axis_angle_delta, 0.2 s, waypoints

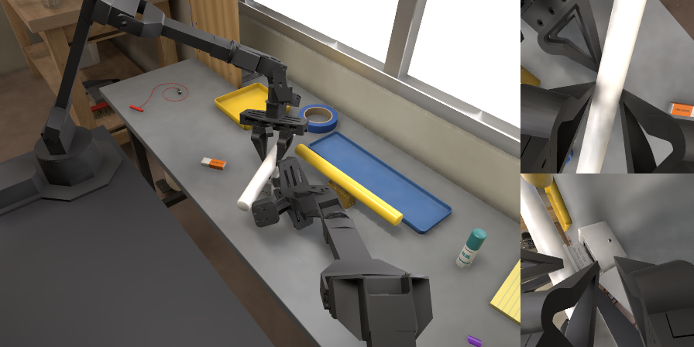R 408 154 37, 9 85 -52, -5 -51 -86, 19. L 427 193 83, -20 -20 -96, -48 87 -8, 29. Camera 0 -352 677, 43 60 -68, 80 -60 -1

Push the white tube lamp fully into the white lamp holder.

right position: 0.0 0.0 0.0; rotation: -0.52 -0.77 0.38 0.7; gripper: 1.8
left position: 0.1 -0.1 -0.1; rotation: -0.69 -0.34 -0.63 0.8; gripper: 1.9
